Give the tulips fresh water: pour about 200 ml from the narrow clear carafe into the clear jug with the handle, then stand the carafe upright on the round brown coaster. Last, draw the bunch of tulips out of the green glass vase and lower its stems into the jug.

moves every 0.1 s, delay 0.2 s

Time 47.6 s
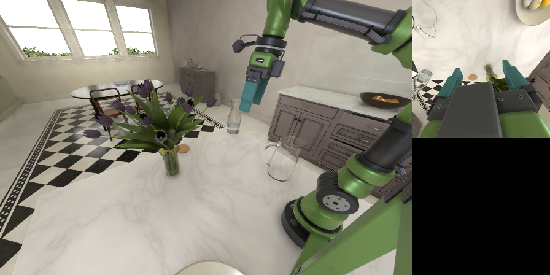C533 R532535346485599497445490417094e599508306

hold
R501501506503497500500
R503503516509492501500
R505506525514487502500
R506507530517485502500
R507508534519483500500
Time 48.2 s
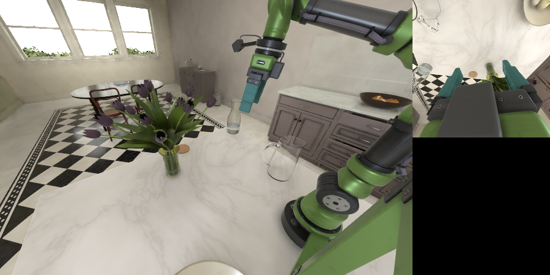C533 R533536349485599502449494414094e599508306

R508508538521481499500
R509509542522480497500
R509509544523479495500
R510511547524479493500
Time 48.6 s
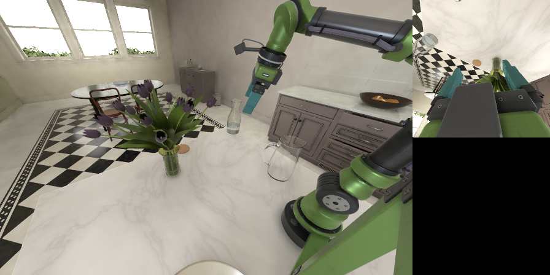C533 R536540366480594528477523406094e604509303

R511513549525479491500
R511514551525479489500
R512516552525479487500
R512518552524479484500
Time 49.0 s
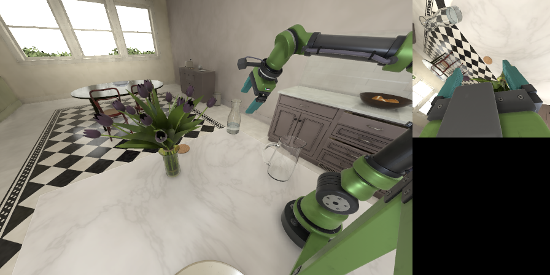C533 R541545387478582553510556418094e607509301

R512521553523480482500
R512523554523481482500
R512525553522481481500
R512526552521482480500
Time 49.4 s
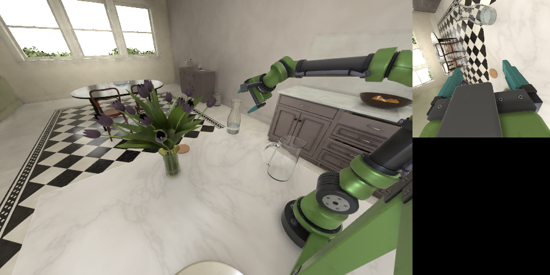C533 R546553410476565572547573450094e605509304

R512528551521483480500
R512528550520485480500
R512529548519486481500
R512528547519487482500
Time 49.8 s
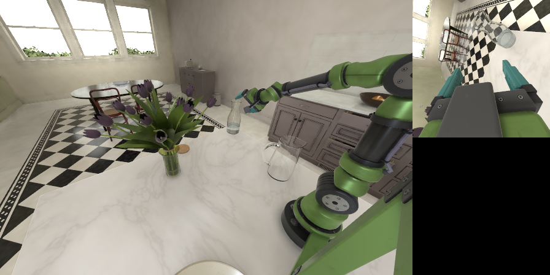C533 R551564431472549583576564488094e594508314

R511528546520488482500
R510527543520489483500
R509527540519490484500
R509526538520491485500
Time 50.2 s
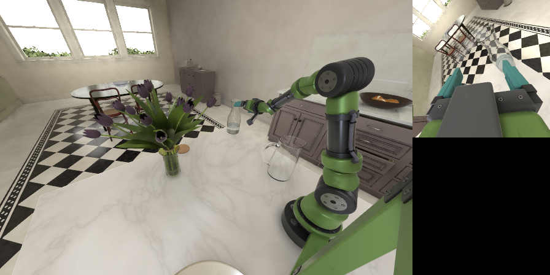C533 R555575449467535588589543516094e577513333

R508526538521492486500
R507522532519494488500
R505516522514496491500
R503510513509497495500
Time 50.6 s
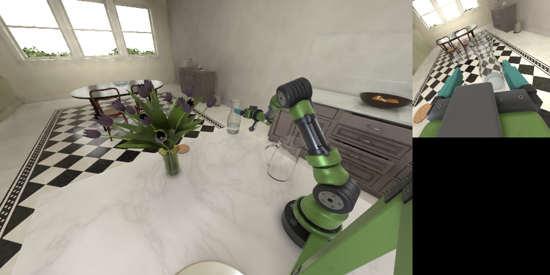C533 R559587467459514590591511539094e566528355

hold
hold
hold
hold
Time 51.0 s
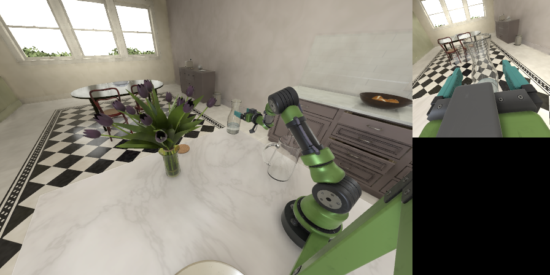C533 R560591472457507590590500543094e565536364

R497500505502500501500
R494501512505500502500
R491502519507501503500
R489502524508501504500
R488502525506500503500
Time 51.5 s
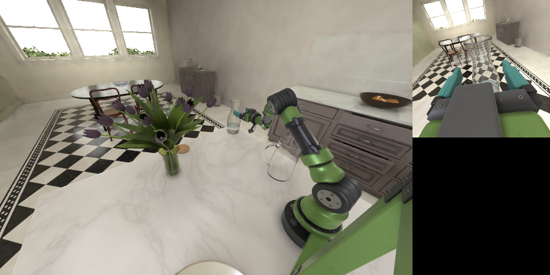C533 R559591474457503590590500543094e565539366

R489501523503500502500
R491500520501500501500
R493500516
R496500509
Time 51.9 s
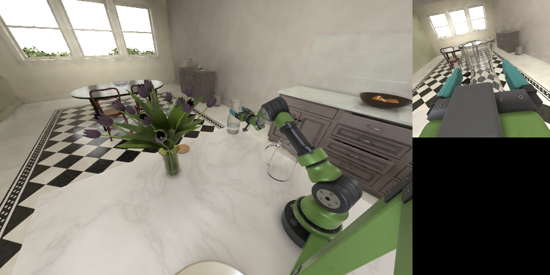C533 R554591484457493590590500543094e564548372

hold
hold
R500500499500500500460
R500500500500500500460
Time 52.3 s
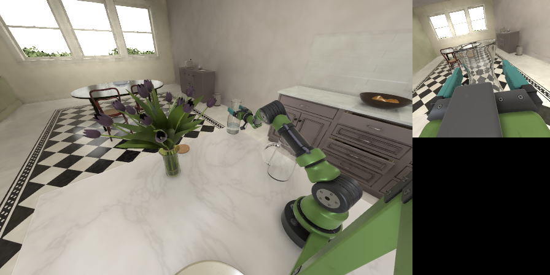C533 R552591489457493590590500543094e564551374

R499500500500500500460
R500500500
hold
hold
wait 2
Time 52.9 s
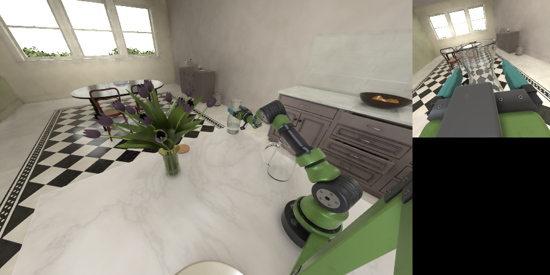C533 R552591489457493590590500543094e564551374

R500500500500500500460
R500500500500500500460
R500500500500500500490
R500500500500500500490
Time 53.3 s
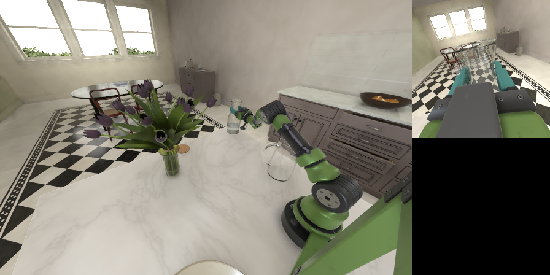C533 R552591489457493590590500543060e564551374

R500500500500500500490
hold
hold
hold
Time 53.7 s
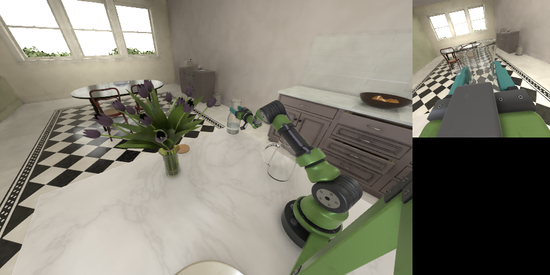C533 R552591489457493590590500543061e564551374

hold
R500491500e497497497
R502482497
R511474486503498499500
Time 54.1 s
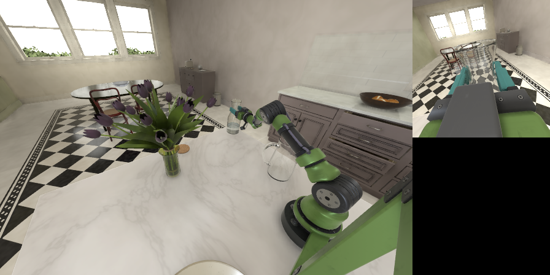C533 R552591489457493590590500543061e564551374

R522477475504496497490
R531484466504495496490
R534490461504494496490
R535494459504493496500e521480492
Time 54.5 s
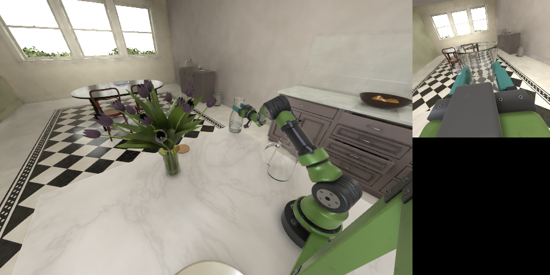C534 R556588483455493589590497544058e565547370

R535494459505493495500e521484493
R536494459505494495500e523485494
R536495459505494495500e526487495
R535495459505493495500e528489495
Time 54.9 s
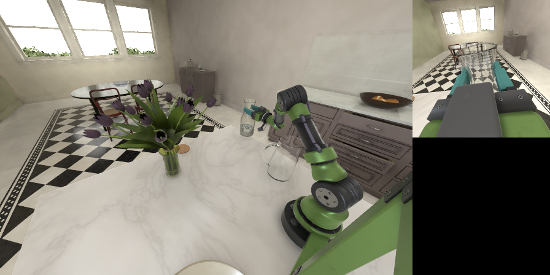C534 R571586465447493584585490552057e573538366

R535495459506493495500e529490496
R536495458506493495500e529492495
R536495458505494495500
R536495458505494495500
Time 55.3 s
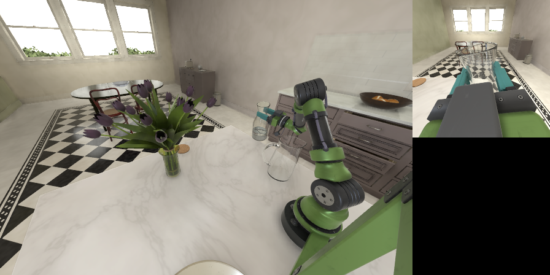C533 R586581447438492578578481560057e585529364

R535495458506493495500
R534496457508493494500
R532496457509494492500
R528496458511495489500e524498491
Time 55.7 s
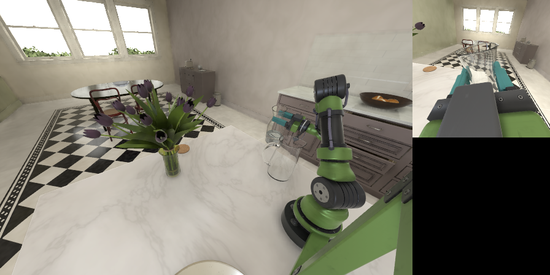C533 R602580429430493571570473566057e598526360

R522496461514495487500
R513496469515496486500
R506497476516497487500
R499497483516498487500
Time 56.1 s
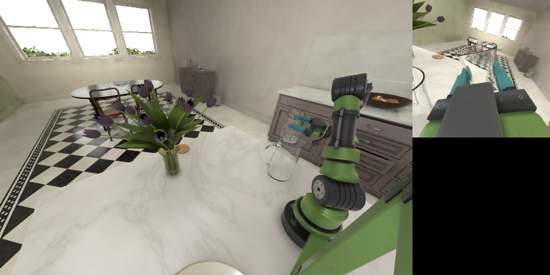C533 R612579413425494566561458567057e609524356

R495498487516499487500
R492498489516499486500
R492497491516500487500e496495494
R493496493516500487500e497494492
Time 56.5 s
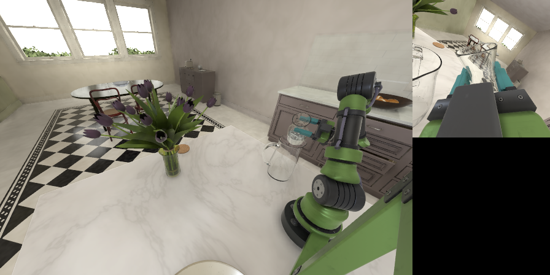C533 R614578403421495562547432555057e609523354

R494496494516500487500e497495493
R496496494516500487500e497495494
R497496495515499487500e498496494
R497496497512500490500e498496494
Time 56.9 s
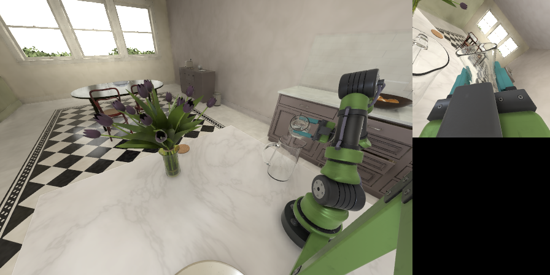C533 R611578399421497561534414539057e607521351

R497497498509500493500e499497496
R499498499506500495500
hold
R501498500504500498500
